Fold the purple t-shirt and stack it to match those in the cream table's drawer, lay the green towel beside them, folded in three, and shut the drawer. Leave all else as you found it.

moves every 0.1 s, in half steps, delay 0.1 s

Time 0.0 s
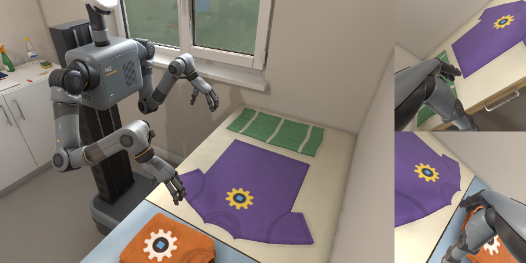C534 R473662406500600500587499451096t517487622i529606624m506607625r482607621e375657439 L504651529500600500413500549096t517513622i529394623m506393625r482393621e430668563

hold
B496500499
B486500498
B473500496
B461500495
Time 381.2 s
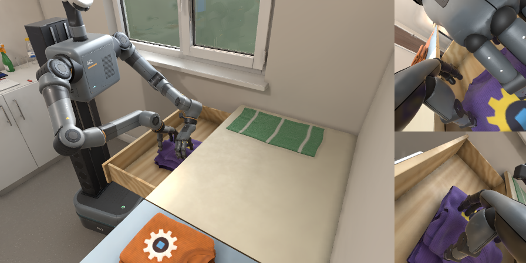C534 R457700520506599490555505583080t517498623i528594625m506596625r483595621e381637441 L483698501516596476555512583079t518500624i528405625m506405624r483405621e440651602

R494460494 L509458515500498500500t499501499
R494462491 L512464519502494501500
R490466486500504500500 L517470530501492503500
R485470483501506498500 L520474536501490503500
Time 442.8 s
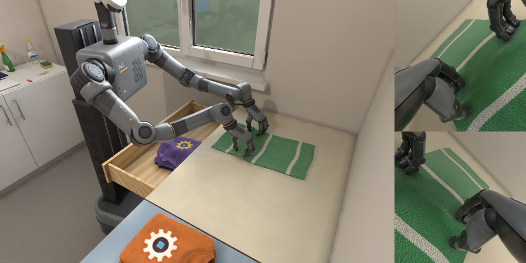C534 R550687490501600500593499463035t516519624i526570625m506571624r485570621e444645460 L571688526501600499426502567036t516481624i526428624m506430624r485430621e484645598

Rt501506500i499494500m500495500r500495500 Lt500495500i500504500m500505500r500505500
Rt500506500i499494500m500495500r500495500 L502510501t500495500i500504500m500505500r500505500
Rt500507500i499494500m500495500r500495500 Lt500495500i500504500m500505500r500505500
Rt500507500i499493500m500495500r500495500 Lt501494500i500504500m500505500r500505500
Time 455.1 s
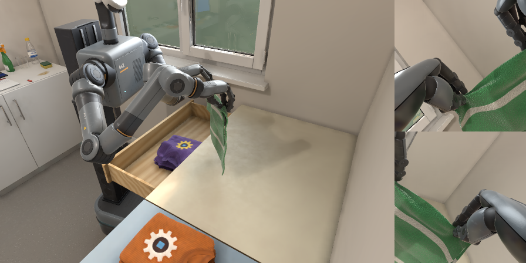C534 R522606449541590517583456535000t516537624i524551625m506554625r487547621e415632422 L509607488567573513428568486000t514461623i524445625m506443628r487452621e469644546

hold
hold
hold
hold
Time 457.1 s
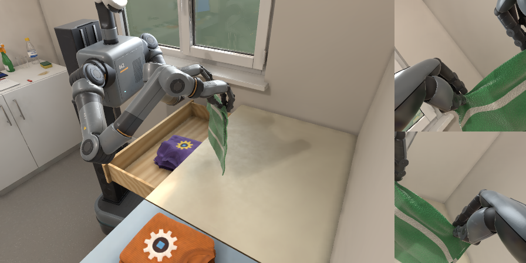C534 R522606449541590517583456535000t516537624i524551625m506554625r487547621e415632422 L509607488567573513428568486000t514461623i524445625m506443628r487452621e469644547

hold
hold
hold
hold
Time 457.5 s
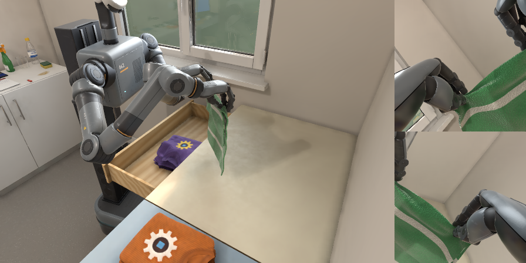C534 R522606449541590517583456535000t516537624i524551625m506554625r487547621e415632422 L509607488567573513428568486000t514461623i524445625m506443628r487452621e469644546

hold
hold
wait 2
B500500501
B497500507
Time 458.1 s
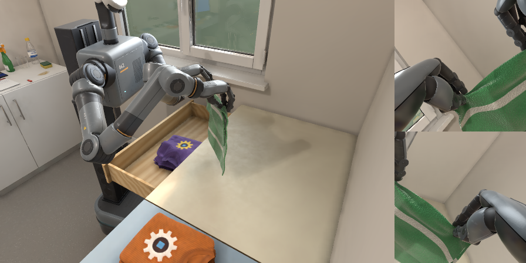C534 R522606449541590517583456535000t516537624i524551625m506554625r487547621e415632422 L509607488567573513428568486000t514461623i524445625m506443628r487452621e469644546

B493500518
B488500532
R498498506 L500498504 B484499544
B480499554
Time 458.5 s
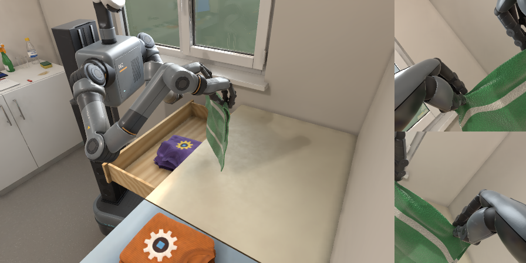C534 R524606458539590520580456540000t516537624i524551625m506553625r487547621e418632424 L509607496566573517429568481000t513461623i524445625m506443628r487452621e466644551

R500498504 L500498504i498524488 B477499560
B475498566
L497498501 B473498573
R499498502 Lt509461479 B471498575
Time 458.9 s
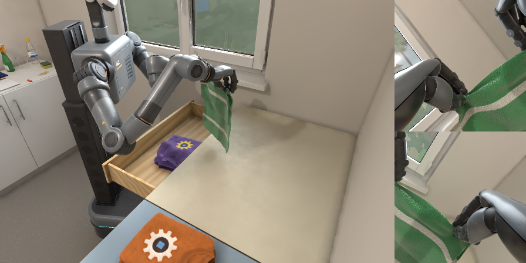C534 R527606488535590527571456555000t516537624i524551625m506553625r487547621e430632433 L506607522561573530434568468000t513461623i524446625m506442628r487452621e453644566

R501500503 B470498575
L497500501 B471498575
B473498572
B474498567
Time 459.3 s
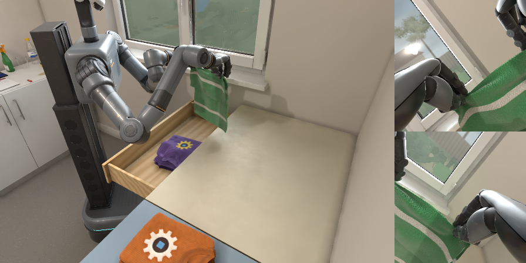C534 R523606523528590534556456570000t516537624i524551625m506553625r487547621e441632447 L494607552553573543443568454000t512461623i524447625m506442628r487452621e433645582

B477498560
B480499552
R499498497 L499498497 B484499541
B488499531
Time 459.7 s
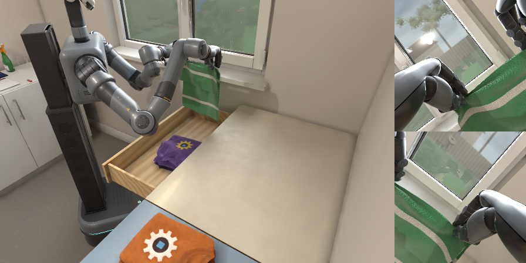C534 R515606548521590538543456579000t516537624i524551625m506553625r487547621e448632460 L481607571545573551452568444000t511461623i524447625m506442628r487452621e414645592

R502500497 B492499520
R502502497 L503502499 B497500509
L502500497
hold
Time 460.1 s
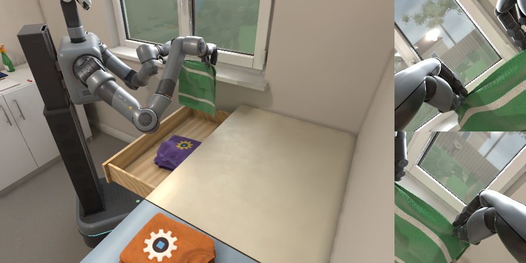C534 R511606555520590539539456581000t516537624i524551625m506553625r487547621e449632464 L477607576542573554455568442000t511461623i524448625m506442628r487452621e408645594

L500500500
hold
hold
hold
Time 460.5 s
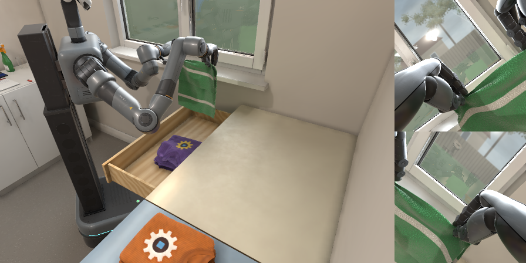C534 R512606554519590540540456581000t516537624i524551625m506553625r487547621e449632464 L477607576542573554455568442000t511461623i524448625m506442628r487452621e408644593

hold
hold
hold
hold
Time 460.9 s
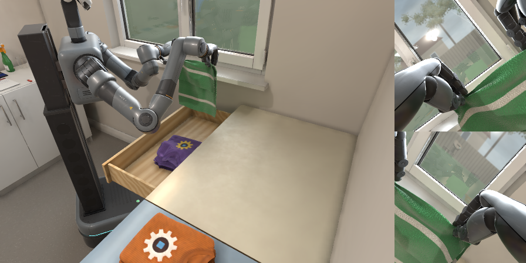C534 R512606555519590540539456581000t516537624i524551625m506553625r487547621e449632464 L477607576542573554455568442000t511461623i524448625m506442628r487452621e408644593

hold
hold
hold
hold
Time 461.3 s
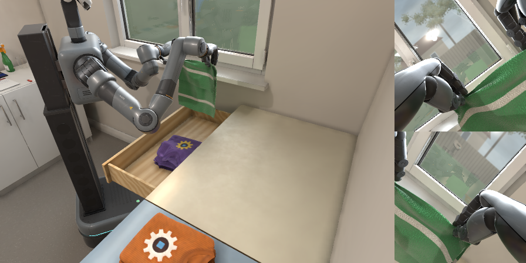C534 R512606555519590540539456581000t516537624i524551625m506553625r487547621e449632464 L477607576542573554455568442000t511461623i524448625m506442628r487452621e408644594

hold
hold
hold
hold
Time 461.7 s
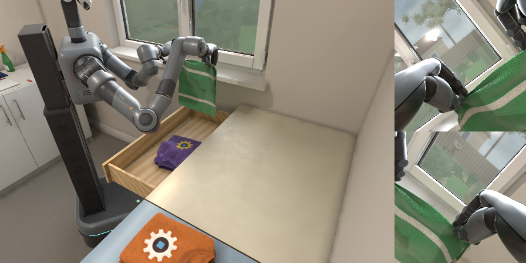C534 R512606555519590540539456581000t516537624i524551625m506553625r487547621e449632464 L477607576542573554455568442000t511461623i524448625m506442628r487452621e408644594

hold
hold
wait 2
R500510500497500501500 L500510500499502502500
R497524501493500503500 L497524501495502504500
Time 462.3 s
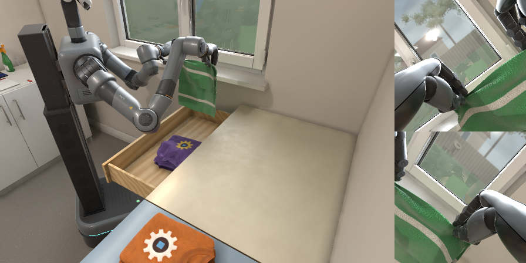C534 R512606555519590539539456581000t516537624i524551625m506553625r487547621e449632464 L477607576542573553455568442000t511461623i524448625m506442628r487452621e408644593

R496538502491502504500 L496538502493504507500e485514512
R496546502490502505500 L496546502490506508500e485516519
R499552502488502507500 L499550502490508508500e483518520
R499554502487502506500 L499552502489506510500e483518520
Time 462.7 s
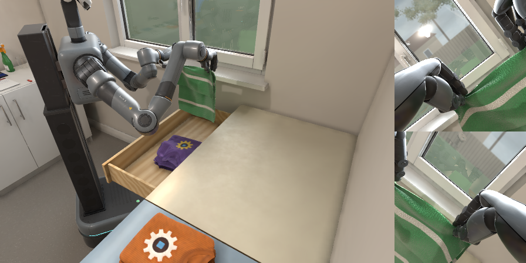C534 R511615555516593533542463583000t516537624i524551625m506553625r487547621e448633464 L476616576540578547450562440000t511461623i524448625m506442628r487452621e405647596

R499552502487502506500 L499552502489506510500e484514518
R499550502490502505500 L499552502492504509500e484514521
R499552502490502505500 L499550502492504509500e485510519
R499552502490502505500 L499550502489504510500e485510519
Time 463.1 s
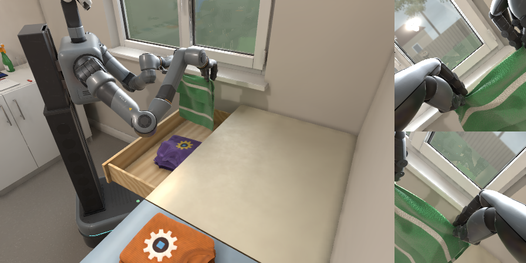C534 R511627555513596524545473585000t516537624i524551625m506553625r487547621e447634463 L476628576537584540443555438000t511461623i524448625m506443628r487452621e401651600

R499554502490502505500 L499552502489504510500e483514513
R501552503490502505500 L501552503491502511500
R502546501490502505500 L501546503492502509500
R500538500492500505500 L500538500491502506500
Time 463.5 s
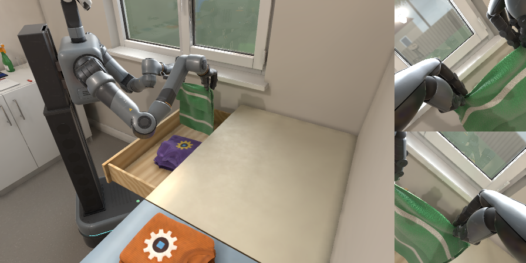C534 R511638555509598516547481586000t516537624i524551625m506552625r487547621e446636463 L476639576531589533438545436000t511461623i524448624m506443628r487452621e397654603

R499530502493500503500 L500530500494502506500
R500520500 L499520502
R500510500497500501500 L499510502499500502500
hold
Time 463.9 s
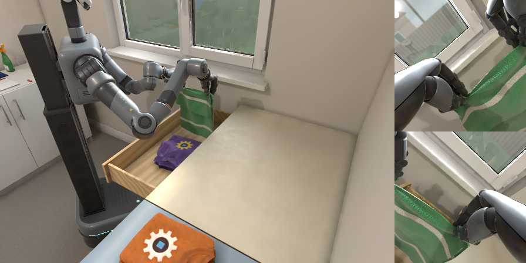C534 R511644555507599512548486587000t516537624i524551625m506552625r487547621e445637464 L476645576528591530436541435000t511461623i524448624m506443628r487452621e394656603

hold
hold
hold
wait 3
R496508495 L496506495500502500500
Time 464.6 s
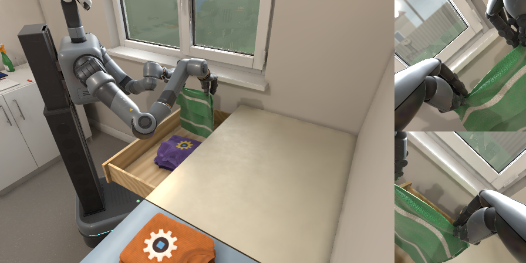C534 R511645555507599512548486587000t516537624i524551625m506552625r487547621e446637464 L476645576528591530436541435000t511461623i524448624m506443628r487452621e394656603

R494516491 L494516491
R494522494499502502500 L497524493
R500526500 L500528500497500501500
R509530513 L508528514
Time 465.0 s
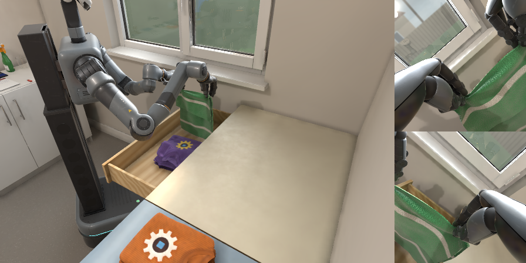C534 R510647554507599512548486586000t516537624i524551625m506552625r487547621e444638463 L476649575529591529436541435000t511461623i524448624m506443628r487452621e392657602

R516528524 L516528524499498502500
R517526530499500502500 L518526528499498502500
R517526530 L517526530497498501500
R518528528498500499500 L517526530497498501500e495500518
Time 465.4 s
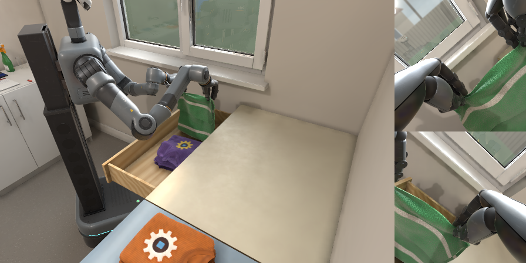C534 R513654558505599511549488586000t516537624i524551625m506552625r487547621e445639467 L478655579527592528436539434000t511461623i524448624m506443628r487452621e390658605

R518528528498500499500 L518528528498498503500e498498518
R518528528497500501500 L518528528498496503500
R517528530 L518528528
R518528528497500501500 L518528528497498501500
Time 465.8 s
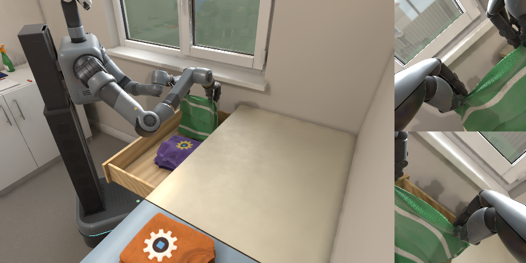C534 R516660564505599510549489587000t516537624i524551625m506552625r487547621e447640473 L482661585525593527437537432000t511461623i524449624m506443628r487452621e389658608

R516528527 L516528527497498501500
R516528527497500501500 L515528529497496501500
R518528528 L517528530499496502500
R518528528499502502500 L518528528498498503500
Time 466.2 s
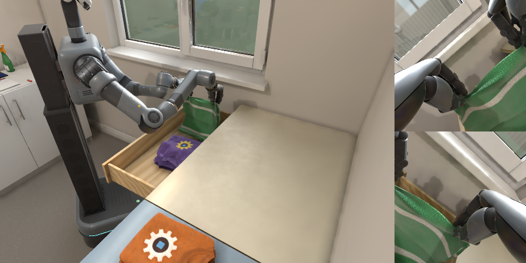C534 R520666570504600508549491587000t516537624i524551625m506552625r487547621e450640479 L486667592524594526438535430000t511461623i524449624m506443628r487452621e388659610

R516528527497502501500 L516528527496498502500
R516528527497500501500 L516528527
R518526528 L518526528499498502500
R517528530497500501500 L518526528499496502500e510490521
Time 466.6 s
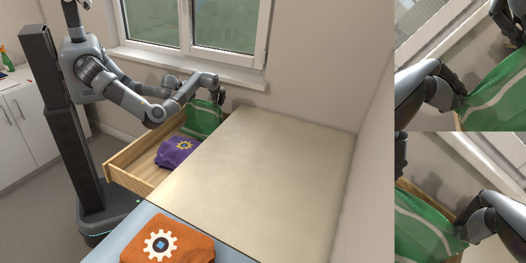C534 R524673576503600506549493587000t516537624i524551625m506552625r487547621e452640487 L490674598522594525439533428000t511461623i524449624m506443628r487452621e388659611

R516528527 L516528527497496501500e515484533
R518528528 L517528530497498501500e514482535
R516528527499500502500 L517528530498498503500e514484530
R514524523 L516524524e512488519
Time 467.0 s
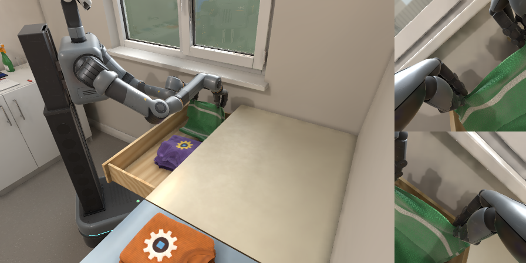C534 R528679583502600505549495587000t516537624i524551625m506552624r487547621e454638495 L493680604520595524440531426000t511461623i524449624m506443628r487452621e390656617

R513520520498502499500 L513520520497498501500
R509516515 L509514515497498501500
R507510512498500499500 L505510510
L503506507
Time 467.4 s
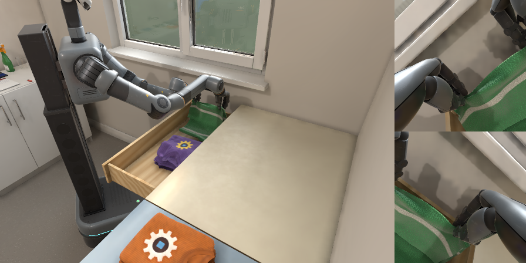C534 R531684587502600503550496586000t516537624i524551625m506552624r487547621e455636502 L496685608518596523441529425000t511461623i524449624m506443628r487452621e392654619

R502500501
hold
hold
hold
hold
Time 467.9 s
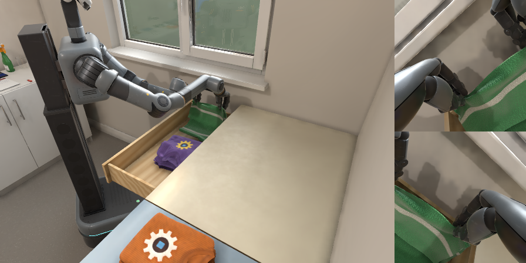C534 R531684588502600503550497587000t516537624i524551625m506552624r487547621e455636503 L497685609518596523441529425000t511461623i524449624m506443628r487452621e392654619

hold
R495490492 L495490492
R492478486 L491478485501502498500
R486466477503500499500 L484464476504502498500
R481458474503498499500 L479458473504504498500
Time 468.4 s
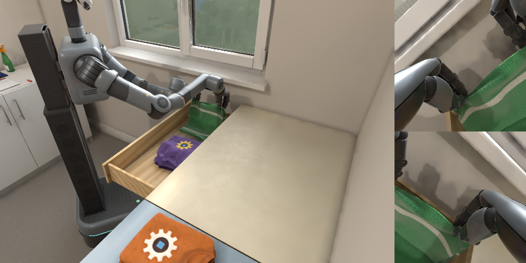C534 R530681586502600503550496587000t516537624i524551625m506552624r487547621e455636501 L496682607519595523441530425000t511461623i524449624m506443628r487452621e392654619

R480454468503498499500 L479454470504504498500
R482452469 L481454471504504498500
R482454469503498499500 L482452469503504499500
R481454471 L481454471503504499500e508496498
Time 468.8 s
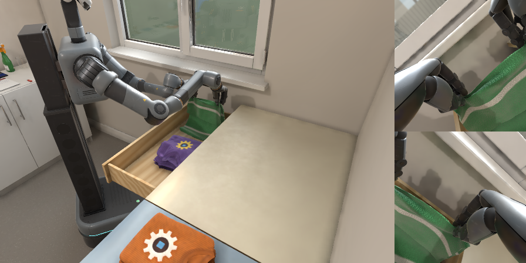C534 R526671580503600506549494587000t516537624i524551625m506552624r487547621e454638491 L491672601522594525439534428000t511461623i524449624m506443628r487452621e391655618

R480454468501498498500 L480454468504504498500e508494498
R480454468 L480456468504502498500e508496495
R478456467502500501500 L480456468504502498500
R480456468503500499500 L478458467504504498500
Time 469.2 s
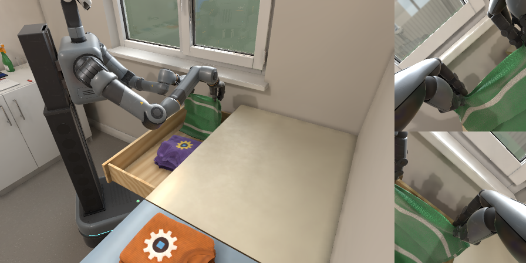C534 R522662573504600507549492587000t516537624i524551625m506552624r487547621e452638483 L487662594524593527438537430000t511461623i524449624m506443628r487452621e393654618

R481456467503500499500 L479456465
R479456465 L479456465501504498500
R478456464503498499500 L479458465503504499500
R478458464 L477460466504504498500
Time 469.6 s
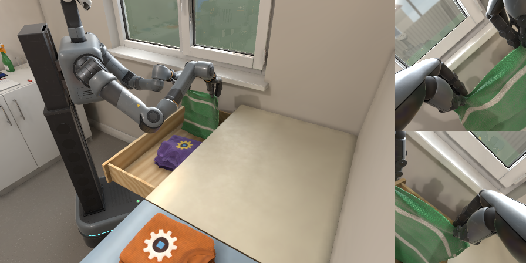C534 R517652565505599509549489587000t516537624i524551625m506552624r487547621e451638475 L483653586527592528437539433000t511461623i524449624m506443628r487452621e395653615

R476464463503500499500 L476464463
R475470461 L475468461501504498500
R475476461 L475476461
R478482464501500498500 L478484464
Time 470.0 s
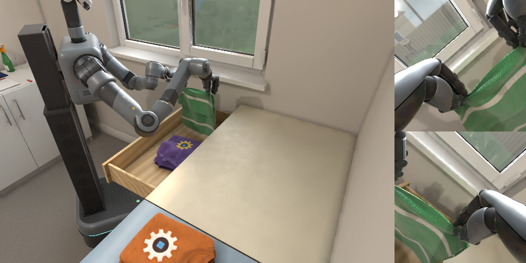C534 R512645557506599511549487586000t516537624i524551625m506552625r487547621e447637467 L478645578529591529436541435000t511461623i524449624m506443628r487452621e397653611

R484490473 L484490473499502502500e497506475
R487494483 L488492481e491510473
R494496491 L494498491
hold
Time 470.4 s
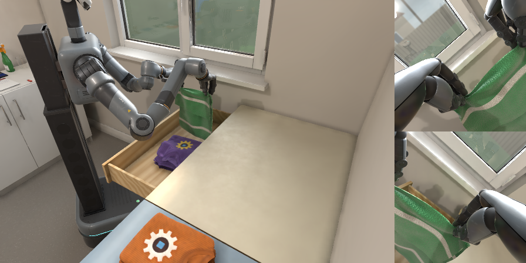C534 R509643552507599512549486586000t516537624i524551625m506552625r487547621e444637462 L474643573529592528435540436000t511461623i524449624m506443628r487452621e397654605

L499500502
hold
hold
hold
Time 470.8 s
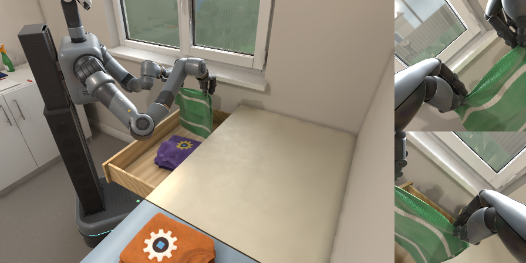C534 R509643552507599512549486586000t516537624i524551625m506552625r487547621e444637462 L474643573529592528435540436000t511461623i524449624m506443628r487452621e397654605

L500500500
hold
hold
hold
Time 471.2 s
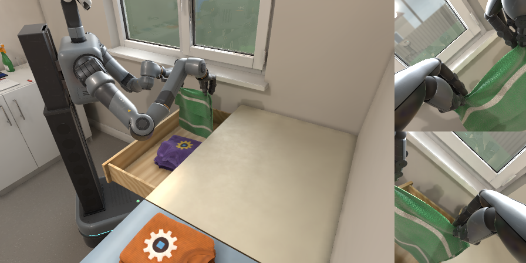C534 R509643552507599512549486586000t516537624i524551625m506552625r487547621e444637462 L474643573529592528435540436000t511461623i524449624m506443628r487452621e397654605

hold
hold
hold
hold
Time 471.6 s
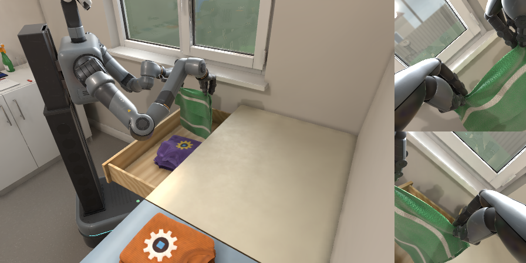C534 R509643552507599512549486586000t516537624i524551625m506552625r487547621e444637462 L474643573529592528435540436000t511461623i524449624m506443628r487452621e397654605

hold
hold
hold
hold
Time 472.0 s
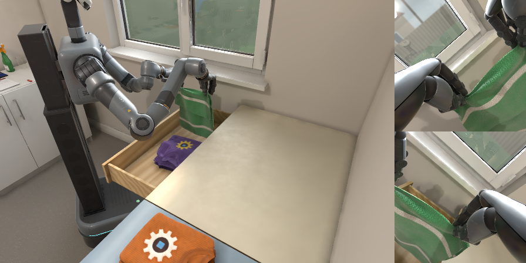C534 R509643552507599512549486586000t516537624i524551625m506552625r487547621e444637462 L474643573529592528435540436000t511461623i524449624m506443628r487452621e397654605

hold
hold
hold
hold
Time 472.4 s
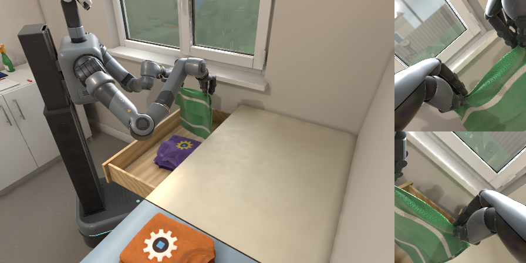C534 R509643552507599512549486586000t516537624i524551625m506552625r487547621e444637462 L474643573529592528435540436000t511461623i524449624m506443628r487452621e397654605

hold
hold
hold
hold
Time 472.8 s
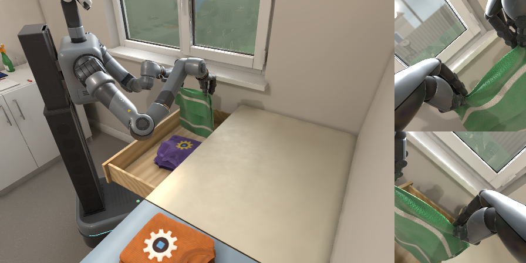C534 R509643552507599512549486586000t516537624i524551625m506552625r487547621e444637462 L474643573529592528435540436000t511461623i524449624m506443628r487452621e397654605

hold
hold
hold
hold
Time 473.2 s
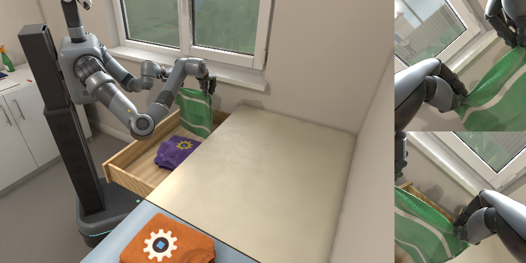C534 R509643552507599512549486586000t516537624i524551625m506552625r487547621e444637462 L474643573529592528435540436000t511461623i524449624m506443628r487452621e397654605

hold
hold
hold
hold
